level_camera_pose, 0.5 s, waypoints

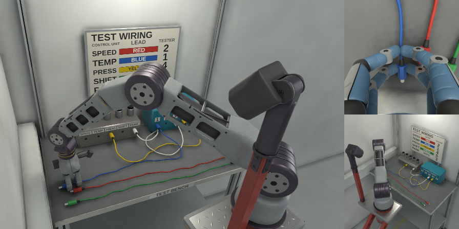R -292 890 793, 4 100 3, 50 1 -87, 0, tips 19 -8 144, 18 6 143, -18 13 145, -18 -13 145. Base. Camera 905, 6 56 83, 99 -10 0
R427722448504600503550501413000t500500500i500500500m500500500r500500500 B500500500

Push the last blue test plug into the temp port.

R429705453504600501516500401000t500525484i500466476m500459472r500542471
